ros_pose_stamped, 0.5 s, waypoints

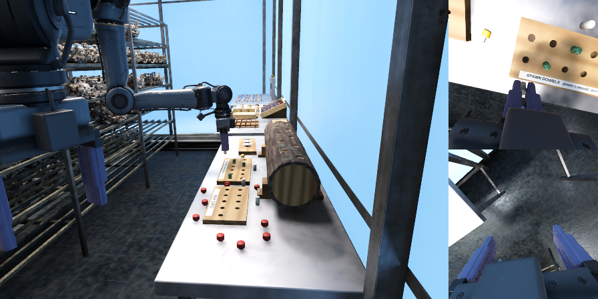R 546 -305 232, 0 0 -100, 0 -100 0, 94. L 294 504 70, 3 2 -100, 45 -89 -1, 11. Base. Camera 860 -460 381, -49 83 -28, 86 50 -4
right_pose: {position: {x: 0.5463, y: -0.3046, z: 0.2317}, orientation: {x: 1.000, y: 0.000, z: 0.000, w: 0.000}}
right_gripper: {position: 0.0940}
left_pose: {position: {x: 0.2937, y: 0.5035, z: 0.0704}, orientation: {x: -0.972, y: -0.232, z: -0.018, w: 0.008}}
left_gripper: {position: 0.0106}
base: {forward: 0.0000, left: 0.0000, turn_left: 0.000}

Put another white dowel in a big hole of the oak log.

right_pose: {position: {x: 0.5464, y: -0.3041, z: 0.2317}, orientation: {x: 1.000, y: 0.000, z: 0.000, w: 0.000}}
left_pose: {position: {x: 0.4624, y: 0.4807, z: 0.1696}, orientation: {x: -0.907, y: -0.408, z: -0.097, w: 0.041}}
left_gripper: {position: 0.0000}
